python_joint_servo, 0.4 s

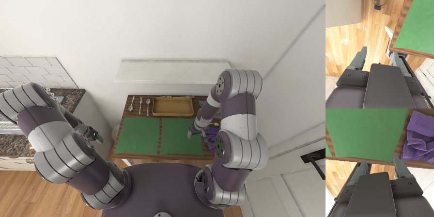R joints 4 23 24 122 1 11 -21, 347 -206 143, 0 0 -100, 29 -96 0, 74. L joints 44 22 30 109 5 17 -49, 304 418 148, 4 1 -100, 0 -100 -1, 72. Torso joints 816. Base. Head 0 52. Camera 17 1 845, 61 0 -79, 0 -100 0
right.servo_j([0.062, 0.405, 0.427, 2.126, 0.011, 0.183, -0.362])
right.gripper.move(0.074)
left.servo_j([0.774, 0.380, 0.532, 1.903, 0.092, 0.291, -0.858])
left.gripper.move(0.072)
torso.move(0.816)
base.move(0.000, 0.000, 0.000)
head.move(0.001, 0.908)

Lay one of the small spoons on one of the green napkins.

right.servo_j([0.159, 0.493, 0.395, 2.013, -0.010, 0.236, -0.671])
right.gripper.move(0.068)
left.servo_j([0.538, 0.381, 0.545, 1.913, 0.199, 0.227, -0.724])
left.gripper.move(0.064)
